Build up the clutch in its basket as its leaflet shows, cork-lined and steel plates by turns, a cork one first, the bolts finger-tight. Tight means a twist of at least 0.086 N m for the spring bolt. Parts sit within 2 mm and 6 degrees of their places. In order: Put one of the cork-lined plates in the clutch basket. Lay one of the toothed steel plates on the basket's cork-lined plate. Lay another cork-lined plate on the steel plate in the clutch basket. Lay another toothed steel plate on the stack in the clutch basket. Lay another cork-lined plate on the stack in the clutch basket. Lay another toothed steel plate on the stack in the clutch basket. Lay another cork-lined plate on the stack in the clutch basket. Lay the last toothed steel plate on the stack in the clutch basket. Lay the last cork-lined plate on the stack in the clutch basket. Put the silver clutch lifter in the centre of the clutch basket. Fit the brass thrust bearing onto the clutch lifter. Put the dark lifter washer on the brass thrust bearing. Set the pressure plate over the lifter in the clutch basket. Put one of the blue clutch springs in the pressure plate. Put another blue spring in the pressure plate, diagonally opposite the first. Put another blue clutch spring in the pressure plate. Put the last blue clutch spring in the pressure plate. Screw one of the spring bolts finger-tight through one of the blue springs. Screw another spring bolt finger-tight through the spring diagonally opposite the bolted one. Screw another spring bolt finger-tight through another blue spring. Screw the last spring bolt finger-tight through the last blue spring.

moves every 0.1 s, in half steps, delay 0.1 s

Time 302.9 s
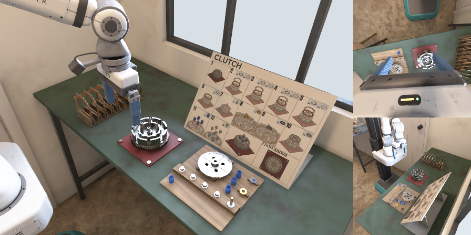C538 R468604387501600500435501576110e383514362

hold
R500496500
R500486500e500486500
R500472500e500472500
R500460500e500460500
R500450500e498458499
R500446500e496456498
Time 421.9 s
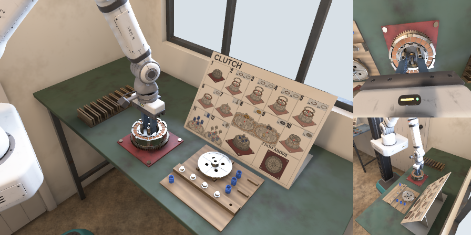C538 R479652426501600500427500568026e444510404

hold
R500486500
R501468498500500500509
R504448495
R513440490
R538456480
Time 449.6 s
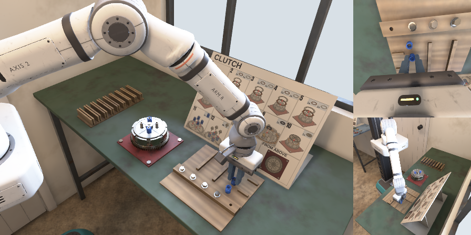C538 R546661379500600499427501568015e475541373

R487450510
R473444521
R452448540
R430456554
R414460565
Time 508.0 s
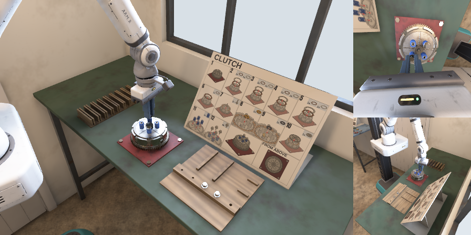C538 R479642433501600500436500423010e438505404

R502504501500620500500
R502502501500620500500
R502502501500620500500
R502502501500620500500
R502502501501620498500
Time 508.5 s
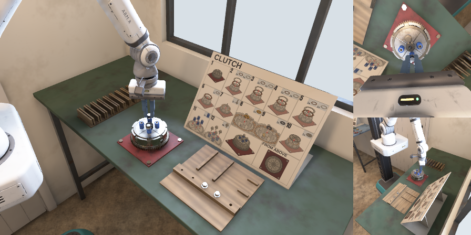C538 R479642432500600500400500506010e438505404

R504502502501620498500
R504502502500620500500
R504502502500620500500
R504502500500620500500
R504502500500620500500
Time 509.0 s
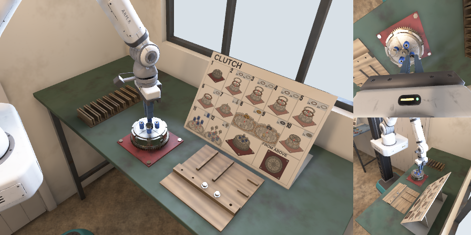C538 R479642433500600500464500593010e438505404

R504500500500620500500
R504500500499620497500
R505500498498620499500
R505500498500620500500
R503500497501620498500
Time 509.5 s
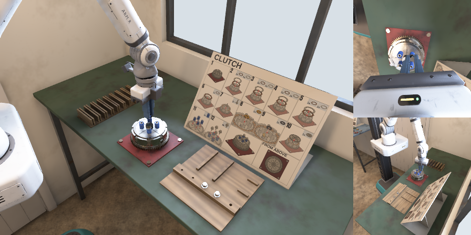C538 R479642433500600500554500584010e438505404

R503500497499620497500
R503500497498620499500
R503498497500620500500
R503498497498618499500
R502498496498608499500
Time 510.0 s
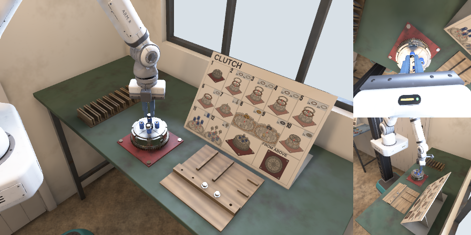C538 R479642433500600501599500485010e438505404

R502498496500590500510
R502498496500556500509
hold
hold
hold
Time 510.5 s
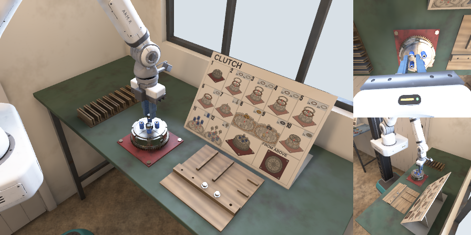C538 R479642432500600501578500437020e438505404

hold
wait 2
R500500500500454500500
R500500500500408500500
R500500500500384500500
R500500500500382500500
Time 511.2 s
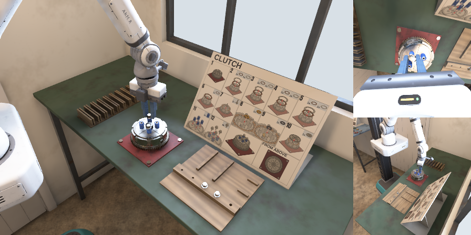C538 R479642433500600500593500464019e438505404

R500498500500382500500
R500498500500382500500
R500498500500382500500
R498500499500380500500
R500500500500380500500
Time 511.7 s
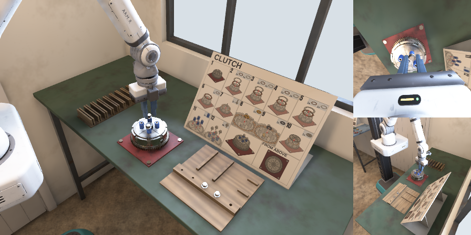C538 R479642433501600500585499553019e438504404

R500500500500382500500
R500500500500382500500
R498500499500382500500
R500498500500382500500
R500498500500382500500
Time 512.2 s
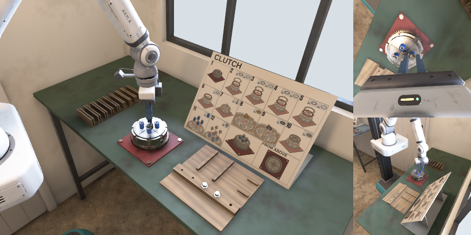C538 R479642433501600500496500600019e438504404

R500500500500382500500
R500500500500380500500
R500500500500380500500
R500498500500382500500
R500500500500382500500
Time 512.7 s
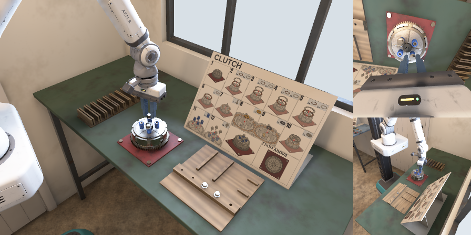C538 R479642433501600501407500538019e438504404

R500500500500382500500
R500500500500380500500
R500498500500380500500
R498498499500382500500
R498500499500386500500
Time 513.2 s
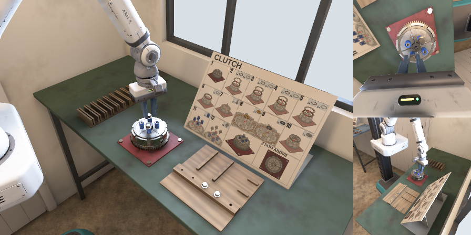C538 R479642433500600500421500439019e438504404

R500500500500402500500
R500500500500424500480
R500500500500458500500
R498500499500484500500
hold
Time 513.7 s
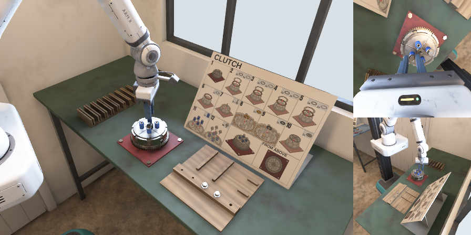C538 R479642433500600500482500402019e438505404

R500498500
hold
hold
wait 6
R501498498500546500500
R501498498500592500500
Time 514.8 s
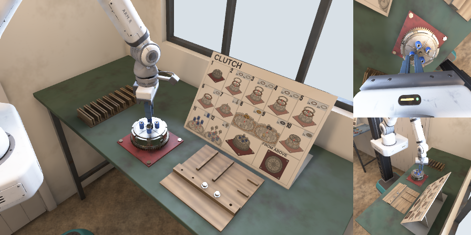C538 R479642433500600500485500401010e438505404

R500498500501618498500
R500498500500618500500
R502498501500618500500
R502498501500618500500
R502498501500620500500
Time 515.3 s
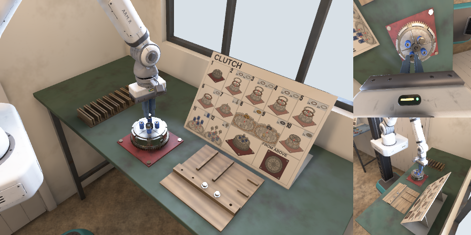C538 R479642432500600500412500453010e438504404

R502498501500620500500
R502498501500618500500
R504498502500618500500
R504498502500618500500
R504498500500618500500
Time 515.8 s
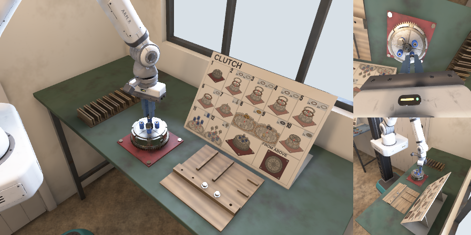C538 R479642432500600501415500553010e438504404

R504498500498618499500
R504498500498620499500
R504498500499620497500
R504498500501618498500
R505498498501618498500
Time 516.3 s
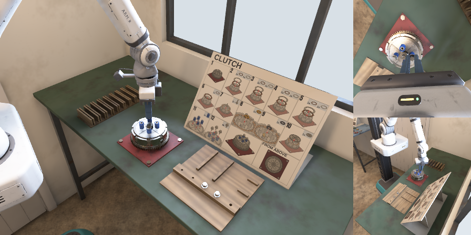C538 R479642433500600500503500600010e438505404

R505498498501620498500
R505498498498620499500
R503498497498618499500
R503498497498618499500
R503498497499618497500
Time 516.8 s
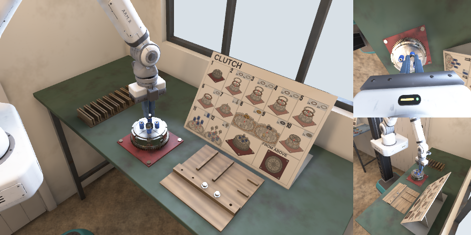C538 R479642433500600500588500548010e438505404

R503498497498618499500
R503498497498616499500
R502498496498598499500
R502498496498574499510
R502498496500542500509
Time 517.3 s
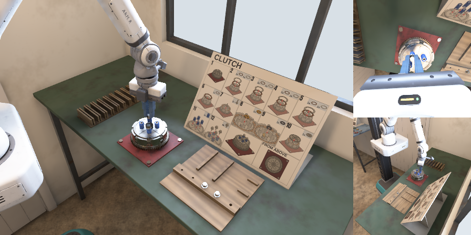C538 R479642433500600500588500453010e438505404

hold
R500498500498504499500
R500500500498500499500
hold
R498500499
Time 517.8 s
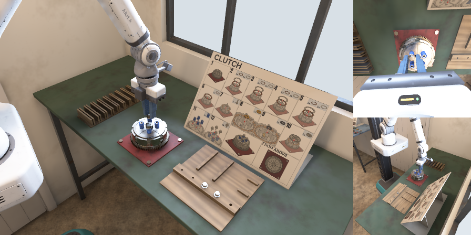C538 R479642433500600500578500437019e438504404

hold
hold
hold
hold
R500500500500454500500
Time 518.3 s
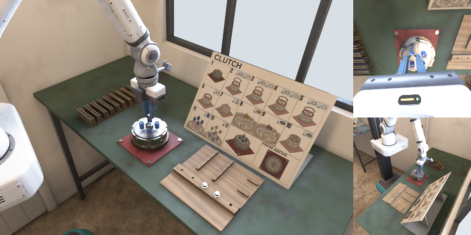C538 R479642433500600500578500437019e438504404

R500500500500408500500
R500500500500384500500
R500498500500382500500
R500498500502380501500
R500500500502380501500
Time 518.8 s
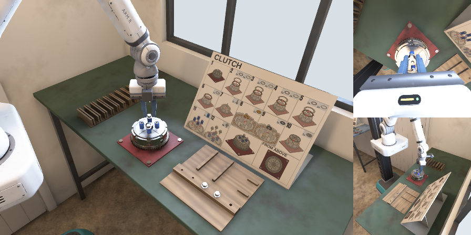C538 R479642433501600500599499514019e438504404

R501500498500382500500
R500500500500382500500
R500500500500382500500
R500500500500382500500
R500500500500382500500
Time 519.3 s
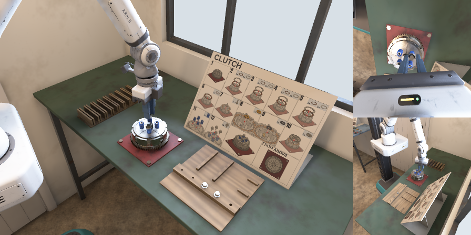C538 R479642433501600500538500593019e438504404

R500498500500380500500
R498500499500380500500
R498500499500382500500
R500500500500382500500
R500498500500382500500
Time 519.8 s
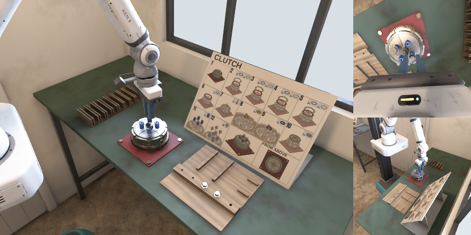C538 R479642433501600500439500579019e438504404

R500500500500382500500
R500500500500382500500
R500500500500380500500
R500500500500380500500
R501500498500382500500
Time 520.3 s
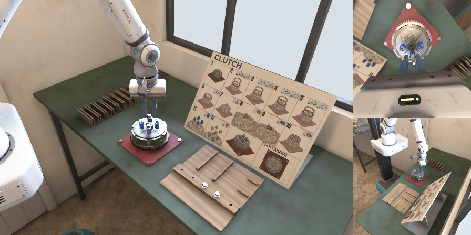C538 R479642433501600500401501487019e438504404

R500500500500382500500
R500498500500382500500
R498498499500384500500
R500500500500402500500
R500500500500426500480
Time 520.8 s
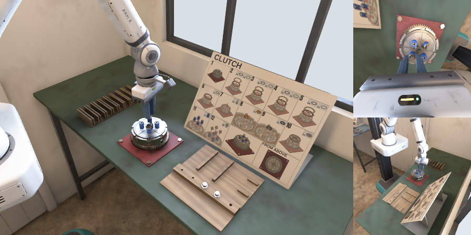C538 R479642433500600500460500408019e438504404

R500500500500458500500
hold
hold
R500500500500500500500
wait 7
R500502500
hold
hold
R500502500500546500500
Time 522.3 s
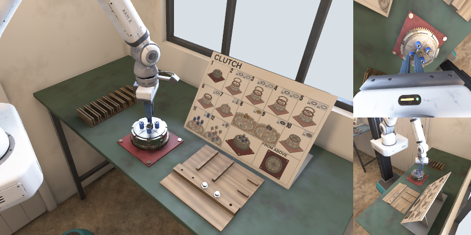C538 R479642433500600500485500401010e438505404

R500502500500592500500
R500502500500618500500
R500502500500620500500
R500502500500620500500
R502502501500620500500
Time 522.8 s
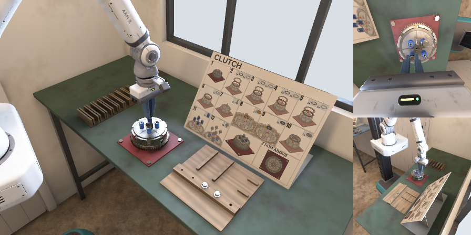C538 R479642432500600500431500428010e438505404

R501502503500620500500
R501502503500620500500
R504502502500620500500
R504502502500620500500
R504502502501620498500
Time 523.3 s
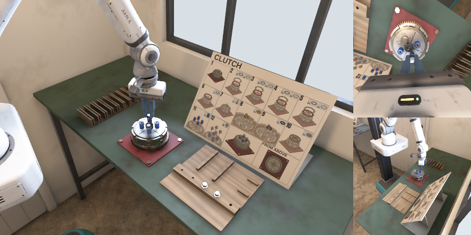C538 R479642432500600500406500533010e438504404

R505502502501620498500
R506502501500620500500
R506502501500620500500
R506502501498620499500
R507502499499620497500
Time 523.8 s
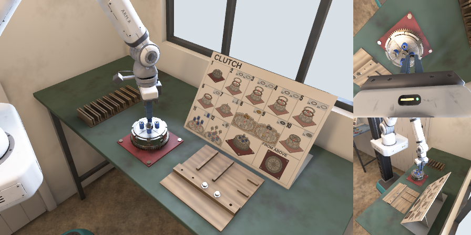C538 R479642433500600501471499596010e438505404

R507502499499620497500
R505502498499620497500
R506502496498620499500
R506502496498620499500
R506502496498620499500
